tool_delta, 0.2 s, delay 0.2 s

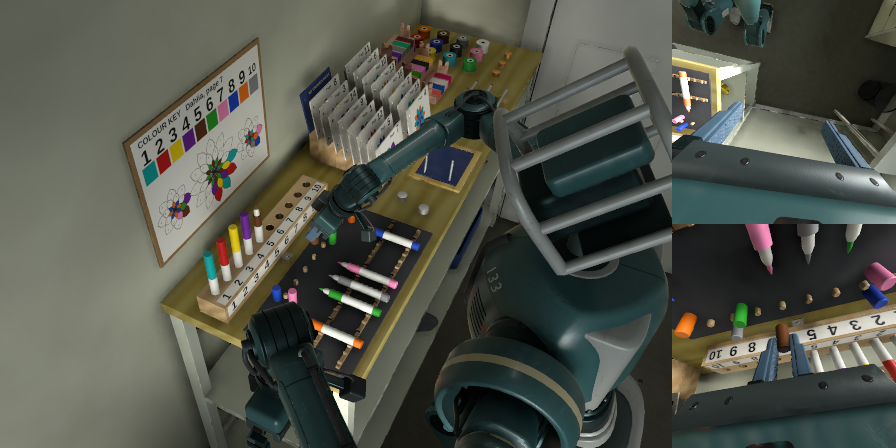R -44 945 936, -45 86 23, -47 -1 -89, 17. L -59 763 391, 0 100 0, -47 0 -88, 110. Base. Camera 1022, 0 70 71, 100 0 0

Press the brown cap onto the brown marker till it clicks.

R388517463500500500483 L500500500 B500500500
